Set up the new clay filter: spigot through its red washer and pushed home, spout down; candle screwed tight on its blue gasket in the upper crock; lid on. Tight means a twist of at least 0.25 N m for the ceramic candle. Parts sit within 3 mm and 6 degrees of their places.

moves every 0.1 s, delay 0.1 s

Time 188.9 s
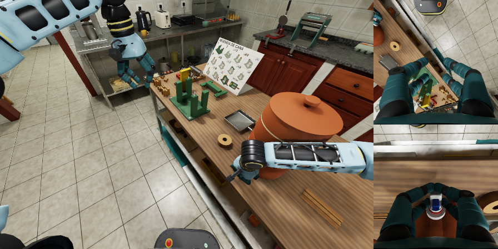C548 R559641307519597514446499584000t518492627i519503626m481516631r481484631e613558273 L463559350510600499401510506026t519521631i519479631m481479631r481522631e411524293

Rt500505498i500493496m500480491
hold
Rr500520491
Rt500504498
Rt500503498i500496497m500482492r500518492
Rt500495502i500506502m500493497r500508497
Rt500486503i500517504m500504500r500496500
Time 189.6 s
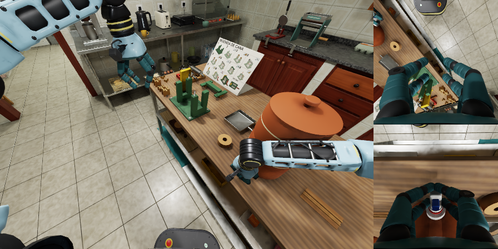C548 R559641307521597512446501584000t518492628i519504626m481516630r481484631e612558274 L463559350510600499401510506026t519521631i519479631m481479631r481522631e411524293

Rt500484504i500520505m500509501r500491501
Rt500488502m500509501r500491501
hold
Rm500503500r500497500
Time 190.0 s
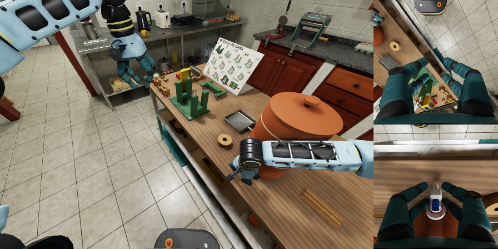C548 R559642307521597512446501584028t518477631i519521631m481523631r481477631e612558274 L463559350510600499401510506026t519521631i519479631m481479631r481522631e411524293

Ri500502500
hold
hold
R498491498r500501500
R496481497
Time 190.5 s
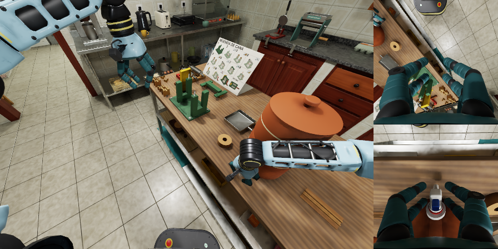C548 R559642307521597512446501584033t518475631i519525631m481526631r481474631e612558274 L463559350510600499401510506026t519521631i519479631m481479631r481522631e411524293

R494467495
R492457494e502482499
R492446494e502478497
R492439495e501475498
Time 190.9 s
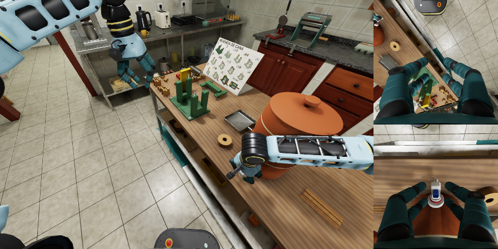C548 R557631306521597512446501584034t518475631i519525631m481526631r481475631e613555273 L463559350510600499401510506026t519521631i519479631m481479631r481522631e411524292

R494435495e503474495
R495433496
R496432496
R496432496m500499500
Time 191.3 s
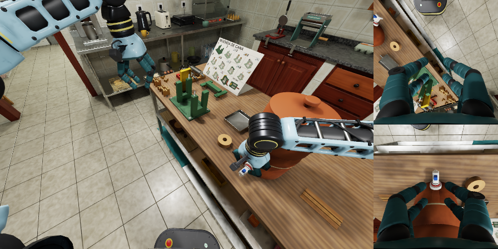C548 R555611305521597513445501584034t518475631i519525631m481526631r481475631e614547271 L463559350510600499401510506026t519521631i519479631m481479631r481522631e411524293

R496432496
R496432496
R495431496e493472500
R495431496e492471500
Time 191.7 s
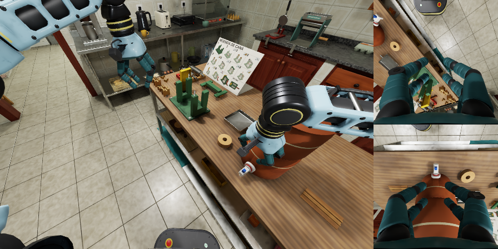C548 R554589304521597513446501584034t518475631i519525631m481525631r481475631e614539270 L463559350510600499401510506026t519521631i519479631m481479631r481522631e411524293

R495431497499500500500e490466498
R495433496e488461494
R496442496e488461491
R497454496e490467490
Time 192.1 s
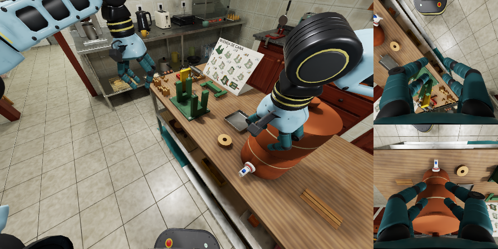C548 R552568303521597512445501584034t518475631i519525631m481525631r481475631e611530268 L463559350510600499401510506026t519521631i519479631m481479631r481522631e411524293

R498470498e493478493
hold
hold
hold
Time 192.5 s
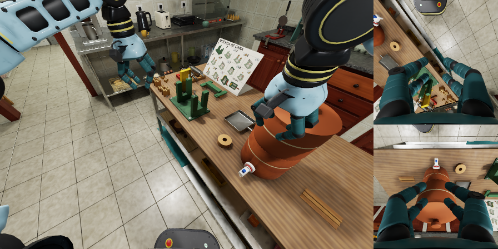C548 R552559303521597512445501584034t518475631i519525631m481525631r481475631e609521266 L463559350510600499401510506026t519521631i519479631m481479631r481522631e411524293

hold
hold
hold
hold
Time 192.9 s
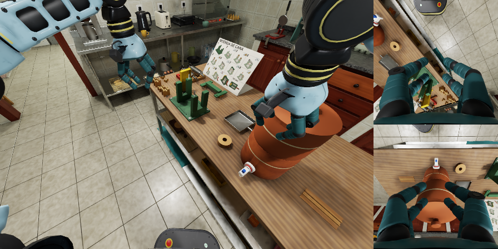C548 R552559303521597512446501584034t518475631i519525631m481525631r481475631e609521266 L463559350510600499401510506026t519521631i519479631m481479631r481522631e411524293

hold
hold
hold
hold
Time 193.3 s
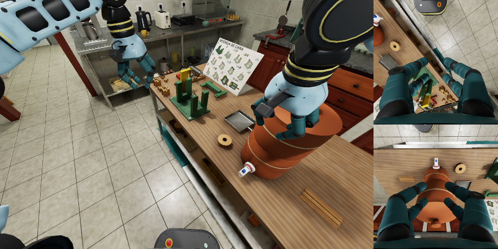C548 R552559303521597512446501584034t518475631i519525631m481525631r481475631e609521266 L463559350510600499401510506026t519521631i519479631m481479631r481522631e411524293

done
